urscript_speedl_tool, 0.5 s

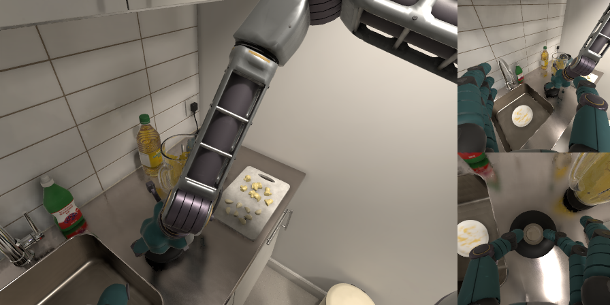R -167 667 422, -31 87 39, 75 -3 66, 49, tips 0 -41 231, 37 124 232, 0 36 234, -37 124 232. L -229 300 71, -25 25 94, 97 6 24, 202, tips 0 120 232, 37 -117 234, 0 -117 234, -37 -117 234. Camera 740, 3 63 78, 100 -5 0

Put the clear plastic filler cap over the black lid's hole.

speedl(in_tool([0.011, -0.001, -0.019, 0.00, 0.00, 0.00]), a=5) # right
rq_move(183) # right
set_thumb([0.000, -0.008, 0.000]) # right
set_index([0.000, 0.000, 0.000]) # right
set_middle([0.000, 0.009, -0.001]) # right
set_ring([0.000, 0.000, 0.000]) # right
speedl(in_tool([0.000, 0.000, 0.000, 0.00, 0.00, 0.00]), a=5) # left
rq_move(0) # left
set_thumb([0.000, 0.000, 0.000]) # left
set_index([0.000, 0.000, 0.000]) # left
set_middle([0.000, 0.000, 0.000]) # left
set_ring([0.000, 0.000, 0.000]) # left
